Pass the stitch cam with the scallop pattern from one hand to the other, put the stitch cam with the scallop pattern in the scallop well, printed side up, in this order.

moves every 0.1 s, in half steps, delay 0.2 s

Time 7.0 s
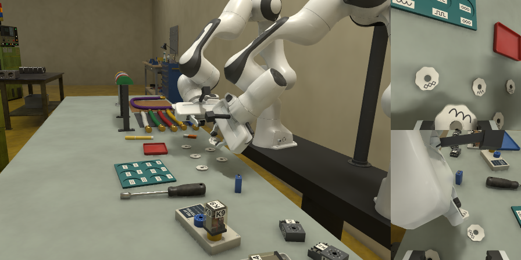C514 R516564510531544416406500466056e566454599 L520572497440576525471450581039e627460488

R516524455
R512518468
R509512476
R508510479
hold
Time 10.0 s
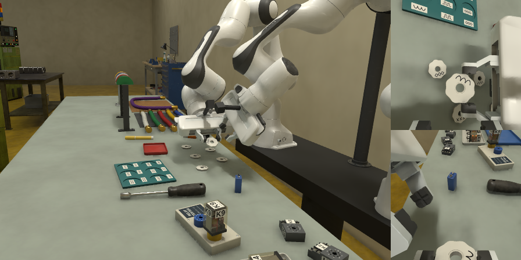C514 R516572495526547416404501472038e560459591 L529563491441577524469451581049e632453476

R419506457518532501500 L577482450497494489500
R420506460518532503500 L581482451497494489500
R416506458518532503500 L587480453497494489500e552494424
R417508456518532503500 L585478452497492489500e558498425
R417510456518534503500 L583480452497492489500e558506419
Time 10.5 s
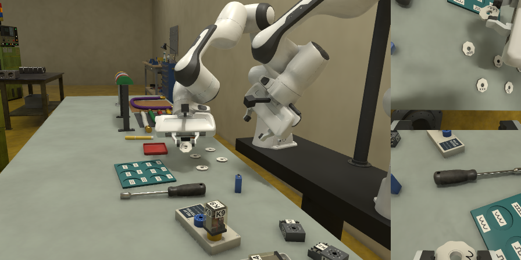C514 R494573484503561421400503499038e556466583 L551556478447583518461457581080e642447449

R433516465513528504500 L583480452497494489500e558512417
R460530480507516504500 L579480453497494489500e556520423
R483532493503508503500 L568482460497494489500e551522434
R497516497 L551486469
L530492482497498495500
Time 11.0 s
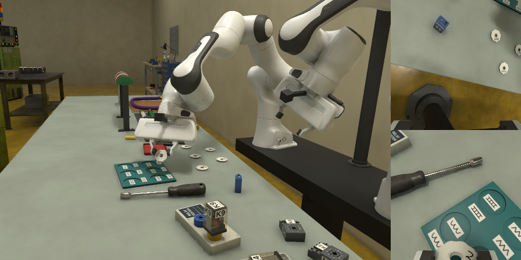C514 R477580476484571431403500523038e551479570 L574550463454588513451463579080e662450424

L513498491
hold
L500500500501500498500
R500500500
L500500500
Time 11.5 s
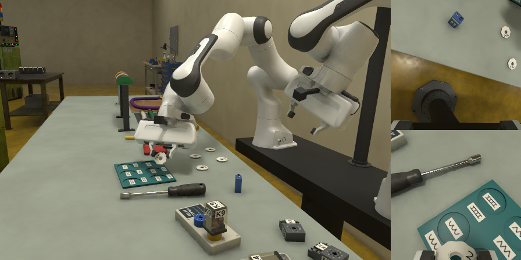C514 R477580476484571431403500523038e551480570 L578549461456589511450465579080e665452420

R498506491
R495518474
R495530461
R494532458
R494528463
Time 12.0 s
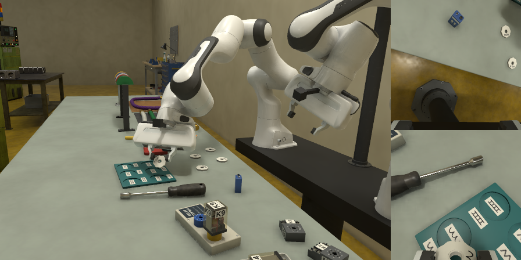C514 R477583472485571431403501523038e550482568 L578549461456589511450465579080e664452420

R496524478
R498518493
R501512504
R502510507
R503514509
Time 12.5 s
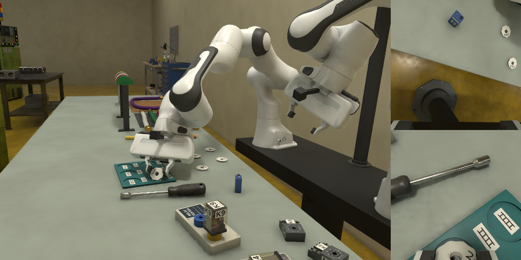C514 R475589466484571431403500523038e548491563 L578549461456589511450465579080e664452420

R503518509
R502518507
R503516505
R501512502
hold
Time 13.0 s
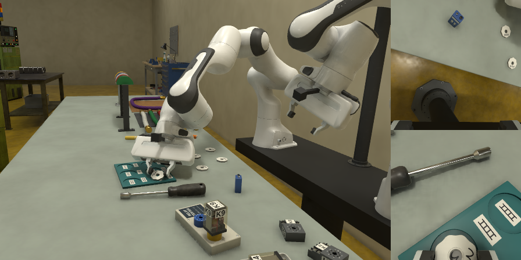C514 R476592468484570431403500523039e547492564 L578549461456589512450465579080e664452420

hold
hold
R502504501500500500510
R502504501500500500509
hold
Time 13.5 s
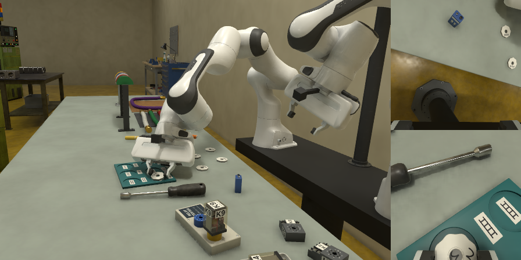C514 R476592468484570431403500523039e547492564 L578549461456589512450465579080e664452420

hold
hold
hold
R499492502
R502472509502500499500
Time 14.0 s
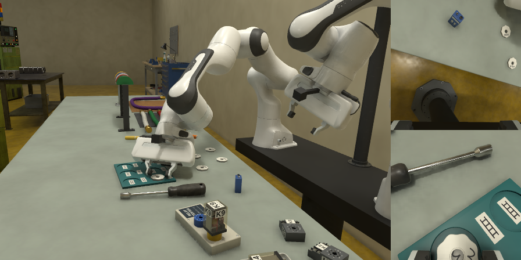C514 R476592468484570431403500523047e547492564 L578549461456589511450465579080e664452420

R504446520509500498532
R508426538520498496500
R512422550529498494500
R513422556531500493500
R512432552529500494500
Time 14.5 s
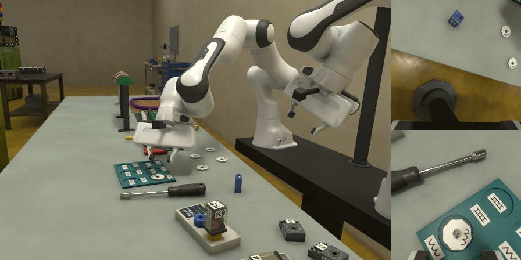C514 R478577476487579441402500522048e556478568 L578549461456589512450465579080e664452420

R507448540524500497500
R505470525516500496500
R503490509
hold
R500502500502500501500
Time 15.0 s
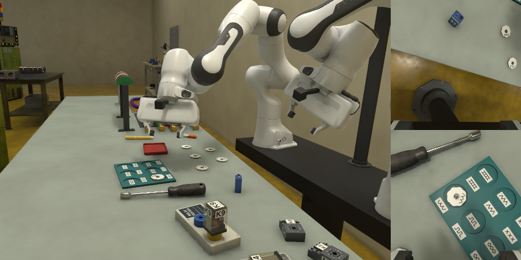C514 R480566485490589455403500522080e564469572 L578549461456589512450465579080e664452420

hold
hold
hold
hold
hold
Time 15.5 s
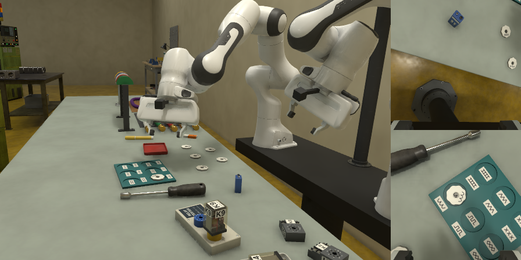C514 R480566485490589456403500522080e565468572 L578549461456589511450465579080e664452420

hold
hold
hold
hold
hold
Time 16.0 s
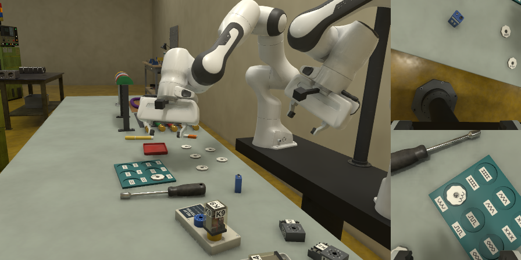C514 R480566485490589456403500522080e565468572 L578549461456589512450465579080e664452420

done
